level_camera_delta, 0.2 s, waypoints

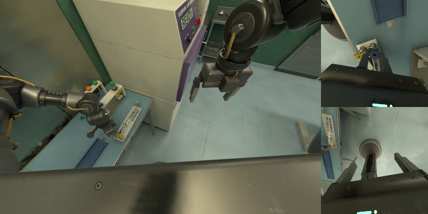R 168 287 229, 0 100 0, 100 0 6, 110. L -305 666 247, 0 100 0, -61 0 79, 28. Camera 1624, 0 83 55, 100 0 0

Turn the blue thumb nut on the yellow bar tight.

R500500500500500500500 L500502499499560500491
